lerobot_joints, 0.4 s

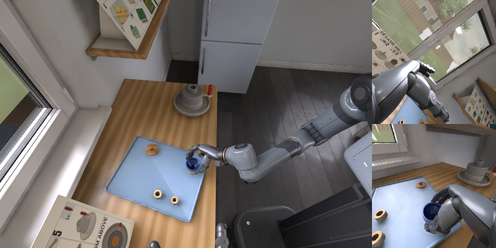R joints -10 16 -24 111 -32 -70 113, 525 -250 943, 54 20 -82, 34 -94 0, 51, tips 16 14 123, 27 81 124, 6 82 124, -13 41 59. L joints 17 38 -15 106 -89 23 -133, 584 46 1273, 14 -99 4, -99 -14 -1, 96, tips 17 13 122, 29 -106 124, 6 -107 125, -18 -107 121. Torso joints 787. Camera 598 85 1653, -7 -60 -79, -100 10 1
{"right_j1.pos": -9.8, "right_j2.pos": 15.8, "right_j3.pos": -24.0, "right_j4.pos": 110.9, "right_j5.pos": -32.2, "right_j6.pos": -70.0, "right_j7.pos": 113.1, "right_grip.pos": 53, "right_thumb_x.pos": 16.3, "right_thumb_y.pos": 13.8, "right_thumb_z.pos": 123.5, "right_index_x.pos": 26.7, "right_index_y.pos": 81.1, "right_index_z.pos": 124.4, "right_middle_x.pos": 5.6, "right_middle_y.pos": 81.5, "right_middle_z.pos": 124.3, "right_ring_x.pos": -13.3, "right_ring_y.pos": 41.1, "right_ring_z.pos": 58.7, "left_j1.pos": 17.0, "left_j2.pos": 37.7, "left_j3.pos": -14.9, "left_j4.pos": 106.0, "left_j5.pos": -89.3, "left_j6.pos": 23.3, "left_j7.pos": -133.2, "left_grip.pos": 100, "left_thumb_x.pos": 16.8, "left_thumb_y.pos": 12.6, "left_thumb_z.pos": 122.0, "left_index_x.pos": 29.1, "left_index_y.pos": -105.9, "left_index_z.pos": 123.5, "left_middle_x.pos": 5.6, "left_middle_y.pos": -106.9, "left_middle_z.pos": 124.6, "left_ring_x.pos": -18.0, "left_ring_y.pos": -107.0, "left_ring_z.pos": 121.0, "t1.pos": 786.6}

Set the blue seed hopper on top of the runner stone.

{"right_j1.pos": -8.4, "right_j2.pos": 15.2, "right_j3.pos": -22.4, "right_j4.pos": 117.4, "right_j5.pos": -29.9, "right_j6.pos": -76.2, "right_j7.pos": 107.5, "right_grip.pos": 38, "right_thumb_x.pos": 17.8, "right_thumb_y.pos": 32.4, "right_thumb_z.pos": 120.6, "right_index_x.pos": 25.8, "right_index_y.pos": 71.5, "right_index_z.pos": 123.5, "right_middle_x.pos": 5.6, "right_middle_y.pos": 71.6, "right_middle_z.pos": 122.4, "right_ring_x.pos": -13.3, "right_ring_y.pos": 41.8, "right_ring_z.pos": 57.4, "left_j1.pos": 17.0, "left_j2.pos": 37.7, "left_j3.pos": -14.8, "left_j4.pos": 106.0, "left_j5.pos": -89.3, "left_j6.pos": 23.3, "left_j7.pos": -133.2, "left_grip.pos": 100, "left_thumb_x.pos": 16.8, "left_thumb_y.pos": 12.6, "left_thumb_z.pos": 122.0, "left_index_x.pos": 29.1, "left_index_y.pos": -105.9, "left_index_z.pos": 123.5, "left_middle_x.pos": 5.6, "left_middle_y.pos": -106.9, "left_middle_z.pos": 124.6, "left_ring_x.pos": -18.0, "left_ring_y.pos": -107.0, "left_ring_z.pos": 121.0, "t1.pos": 786.7}
